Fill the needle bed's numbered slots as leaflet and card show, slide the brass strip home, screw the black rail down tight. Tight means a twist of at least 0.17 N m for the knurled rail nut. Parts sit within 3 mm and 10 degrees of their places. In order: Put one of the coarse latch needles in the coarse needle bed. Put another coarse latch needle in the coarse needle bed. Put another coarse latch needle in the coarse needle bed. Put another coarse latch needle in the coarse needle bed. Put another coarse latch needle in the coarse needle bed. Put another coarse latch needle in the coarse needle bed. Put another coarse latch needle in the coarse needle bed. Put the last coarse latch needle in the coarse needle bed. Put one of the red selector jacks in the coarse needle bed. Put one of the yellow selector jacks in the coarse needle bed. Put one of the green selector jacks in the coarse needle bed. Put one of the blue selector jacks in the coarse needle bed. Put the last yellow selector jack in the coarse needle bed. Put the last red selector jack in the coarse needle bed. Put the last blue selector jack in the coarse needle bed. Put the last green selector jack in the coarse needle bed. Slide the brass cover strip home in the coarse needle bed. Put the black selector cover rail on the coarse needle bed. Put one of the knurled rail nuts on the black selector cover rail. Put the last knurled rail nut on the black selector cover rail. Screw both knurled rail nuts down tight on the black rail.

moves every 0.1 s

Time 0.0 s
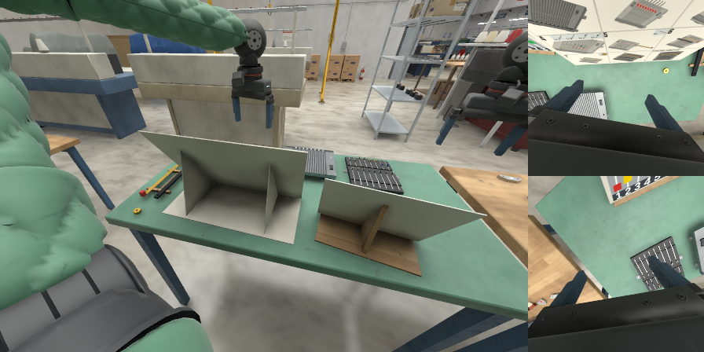C536 R637556362500600500414500551110e679520244 L490551394500600500414500551110e378472338 E532536

R500499498 L500498498
R500496498 L500496498
R500490498e499494506 L500490499e508490506
R500482499e499485506 L500481499e508481506
R500475498e499479506 L500474498e508475505
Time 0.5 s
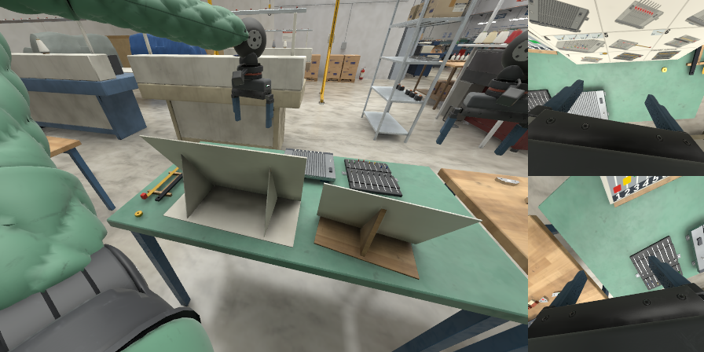C536 R637556362500600500414500551110e678521244 L490551394500600500414500551110e378473338 E532536

R500471498e498479506 L500471497e507476504
R501472498e498480506 L500472498e508477505
R501476499e498481506 L501476499e508477506
R501479499e499482506 L501478499e508478506
R500479499e499482506 L501478499e508478506
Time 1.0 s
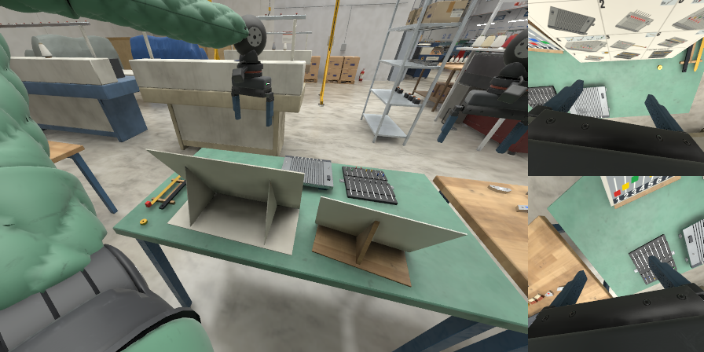C536 R637554362500600500414500551110e678521244 L490549394500600500414500551110e378472338 E532536

R500479498e499482505 L500479498e507478506
R500484498e500484505 L500484497e508479507
R500492498e499492506 L500491497
hold
L500499499
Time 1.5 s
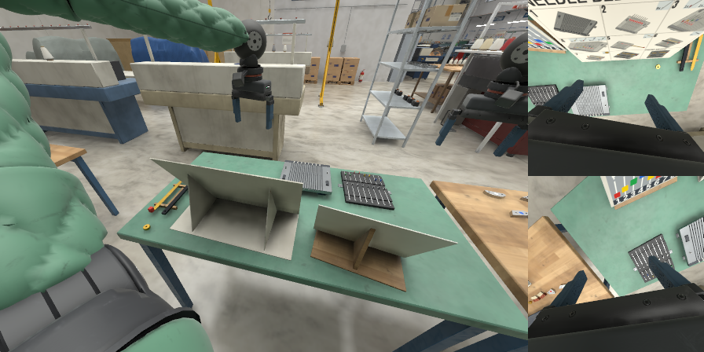C536 R637556362500600500414500551110e679520244 L490551394500600500414500551110e378472338 E532536

hold
hold
E502500
E518501
E547502
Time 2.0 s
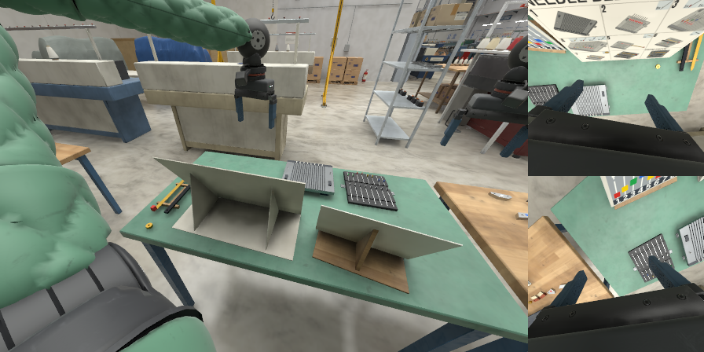C536 R641556358500600500416500554110e679520238 L495551394500600500416500554110e381472342 E534536

E582504
E612506
E628506
R500498498 E626506
E607505
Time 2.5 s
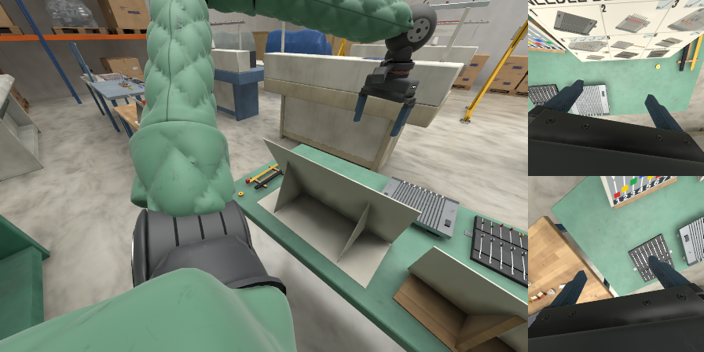C538 R690555262500600500458500591110e657519141 L588551371500600500459500591110e464471389 E566537

E572504
hold
hold
L499498499
hold
hold
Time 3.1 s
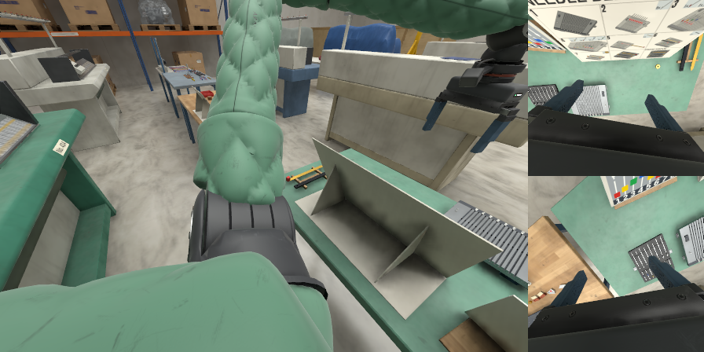C538 R693555226500600500476500597110e638519113 L613550353500600500476500597110e495471394 E577538

hold
hold
B499502500
B498506502
B497511503
B495517505
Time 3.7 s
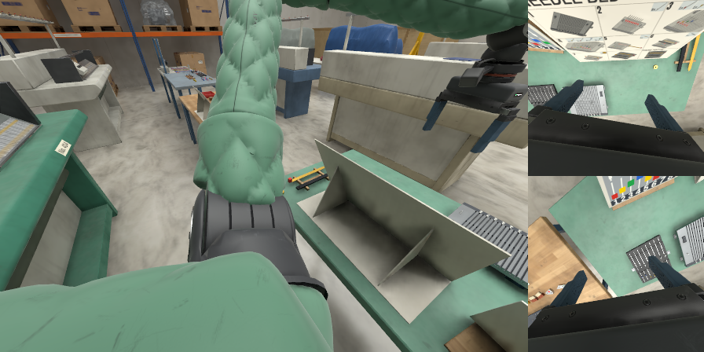C538 R693555226500600500476500597110e638519113 L613550353500600500476500597110e495471394 E577538

B493522506
B492528508
B490533509
B488538511
B487542512
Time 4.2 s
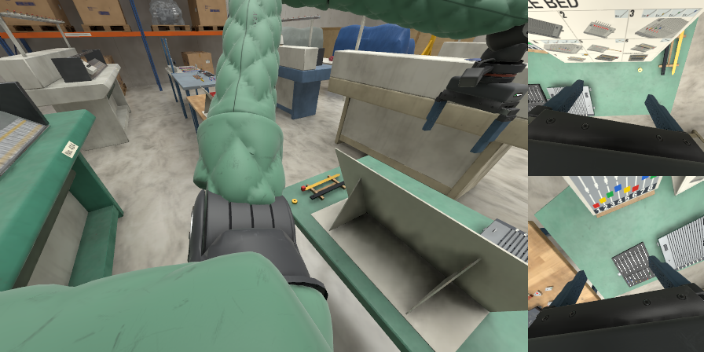C538 R693555226500600500476500597110e638519111 L613550353500600500476500597110e496471392 E577538

B486546513
B485551514
B484553515
B483556516
B482559517
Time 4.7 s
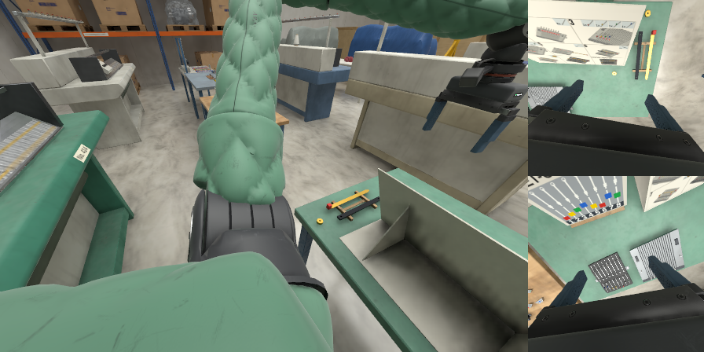C538 R693555226500600500476500597110e639519110 L613550353500600500476500597110e497471391 E577538

B481560517
B480563518
B481562518
B480564519
B480563518
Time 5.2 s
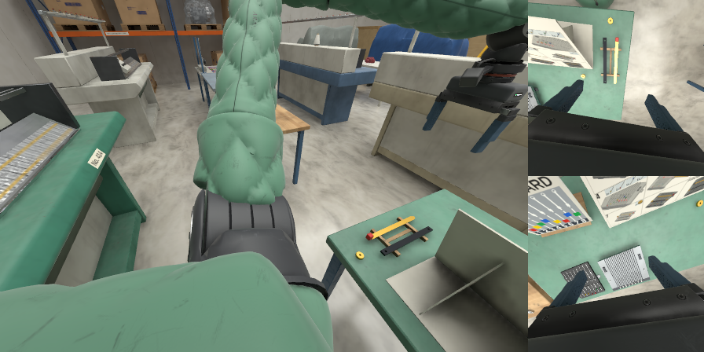C538 R693555226500600500476500597110e639519109 L613550353500600500476500597110e497471391 E577538

B481562517
B481561517
B482558517
B483557517
B483554515
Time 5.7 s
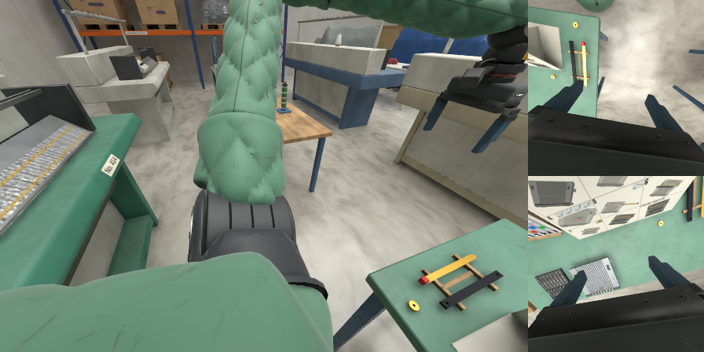C538 R693555225500600500476500597110e639519109 L613550353500600500476500597110e497471391 E577538

B484551514
B485548514
B487543513
B488540511
B490536510
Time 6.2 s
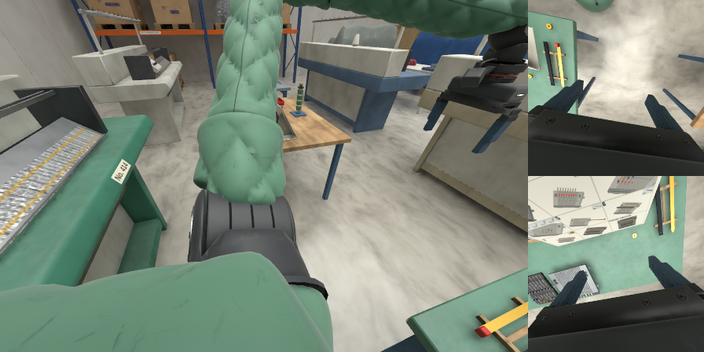C538 R693555225500600500476500597110e639519110 L614550353500600500476500597110e497471391 E577538

B491530508
B492524507
B494519506
B496514504
B498508502
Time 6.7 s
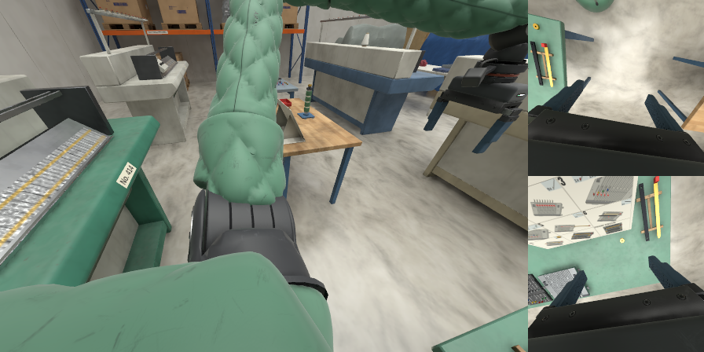C538 R694555225500600500476500597110e638519112 L614550352500600500476500597110e496470392 E577538

hold
B500502499
B501504497
B502506495
B503509493
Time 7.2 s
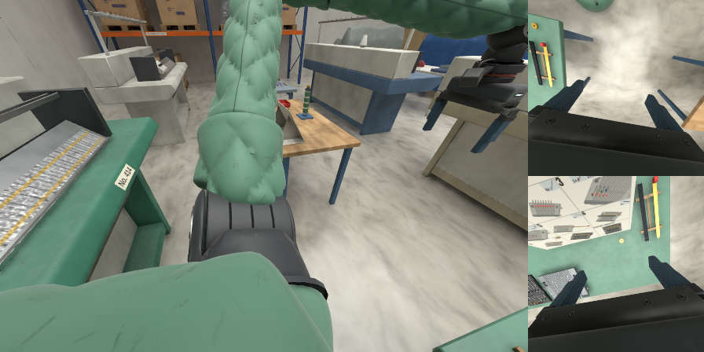C538 R693555226500600500476500597110e638519114 L613550353500600500476500597110e494471394 E577538

B504512492
B505514490
B505516489
B506519487
B507522485
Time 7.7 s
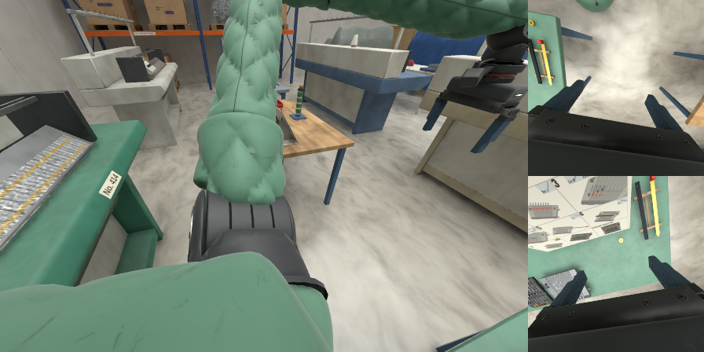C538 R693555226500600500476500597110e639519113 L613550353500600500476500597110e494471393 E577538

B508525483
B508527482
B508529481
B510532479
B511533478
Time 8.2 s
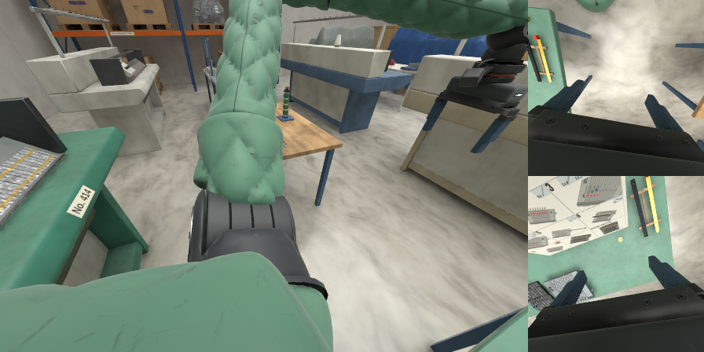C538 R693555226500600500476500597110e639519113 L613550353500600500476500597110e494471392 E577538

B511536476
B512538474
B513541472
B513543472
B514544471
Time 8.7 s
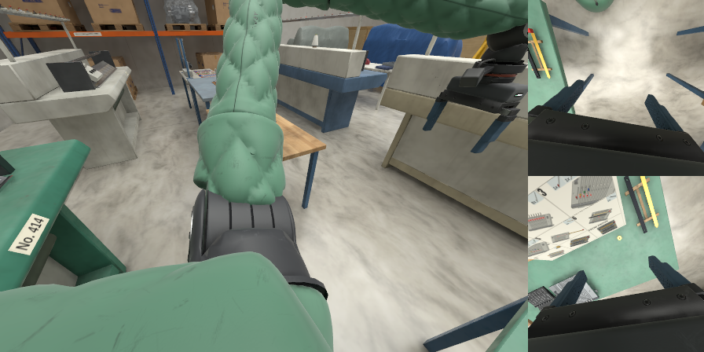C538 R693555226500600500476500597110e639519113 L613550353500600500476500597110e493471392 E577538

B515546469
B516548467
B516549467
B516551466
B517553464
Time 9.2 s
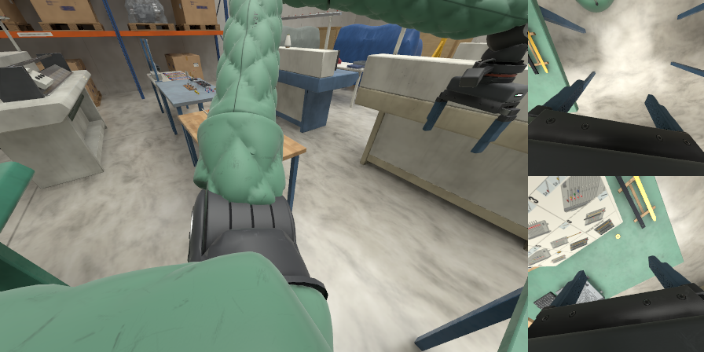C538 R693555226500600500476500597110e639519113 L613550353500600500476500597110e493471391 E577538

B518555463
B518556463
B518556463
B520558461
B520559460
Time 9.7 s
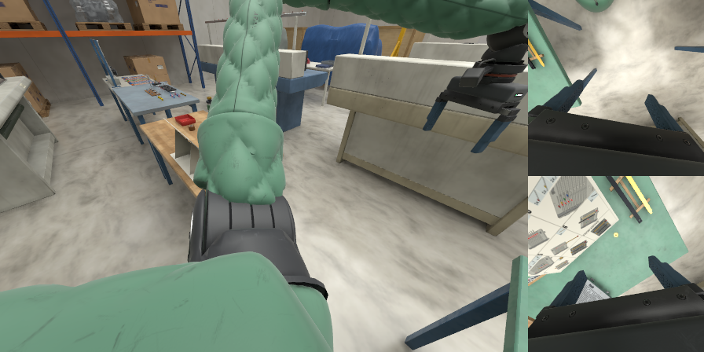C538 R693555226500600500476500597110e640519112 L614550353500600500476500597110e493471391 E577538

B520560459
B520562458
B520561459
B521563458
B521563458
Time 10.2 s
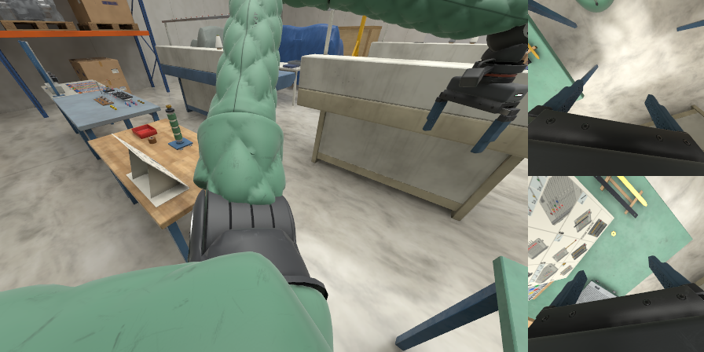C538 R693555226500600500476500597110e640519112 L613550353500600500476500597110e492471390 E577538

B521565456
B521564457
B522565457
B522565456
B522564456
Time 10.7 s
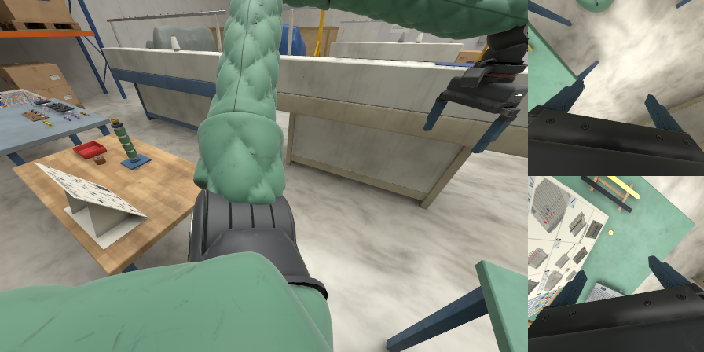C538 R693555226500600500476500597110e640519112 L614550353500600500476500597110e492471390 E577538

B522565456
B521565457
B521565456
B522566455
B522565456
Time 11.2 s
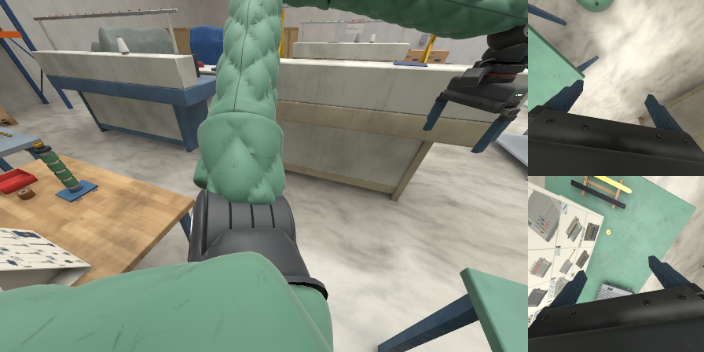C538 R693555226500600500476500597110e640519112 L614550353500600500476500597110e493471390 E577538

B521564458
B521564457
B521562458
B521563457
B520561459
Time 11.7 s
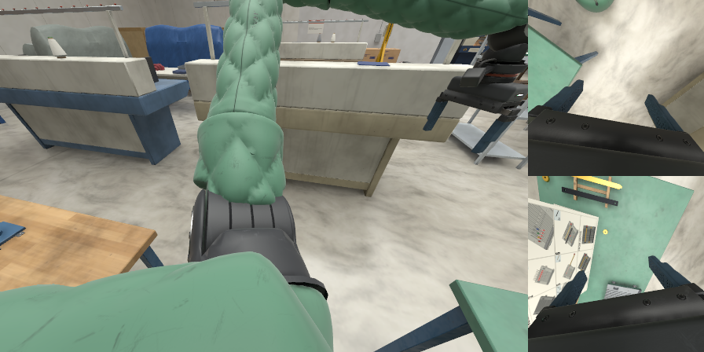C538 R693555226500600500476500597110e640519112 L613550353500600500476500597110e492471390 E577538

B520561459
B520560460
B520559460
B519557462
B518555463
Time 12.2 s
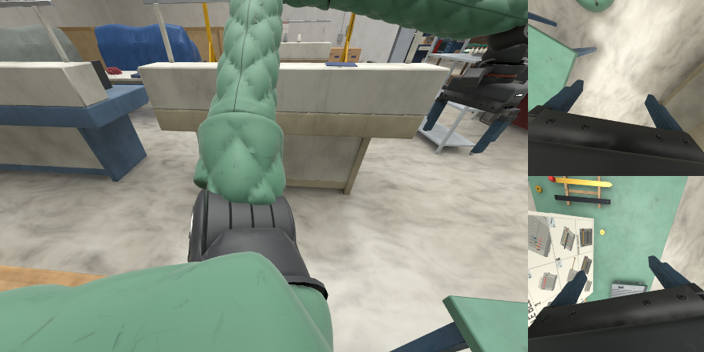C538 R693555226500600500476500597110e640519112 L613550353500600500476500597110e493471390 E577538

B518556462
B517553465
B517550466
B516549467
B516549467
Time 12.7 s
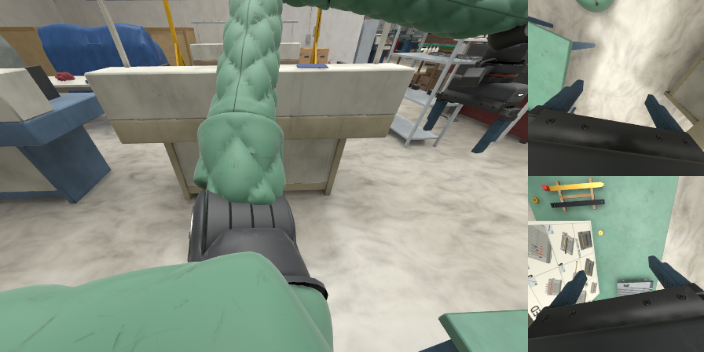C538 R693555225500600500476500597110e639519112 L613550353500600500476500597110e493471391 E577538

B515547469
B514545470
B514543471
B513540473
B512539474
